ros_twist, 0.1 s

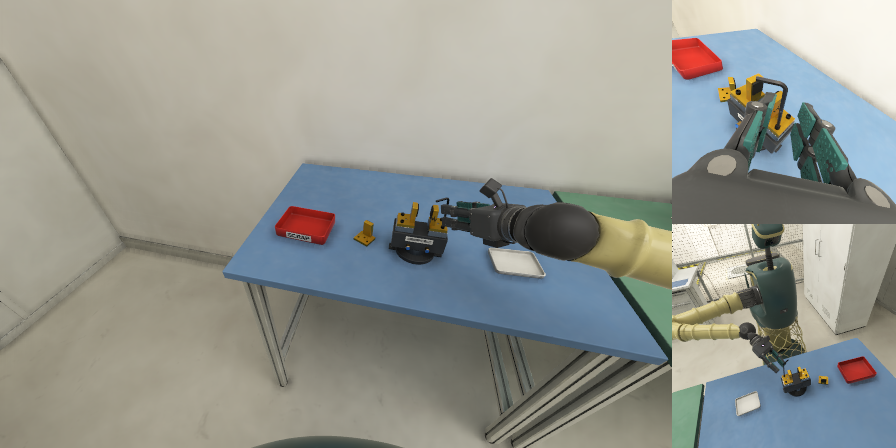R 667 -220 172, 81 34 -48, 39 -92 1, 32. Base. Camera 136 8 550, 77 8 -63, 10 -99 0

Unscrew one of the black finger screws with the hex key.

twist: {linear: {x: -0.084, y: -0.033, z: 0.058}, angular: {x: 0.00, y: 0.00, z: 0.00}}
gripper: {position: 0.032}
cmd_vel: {linear: {x: 0.000, y: 0.000}, angular: {z: 0.00}}
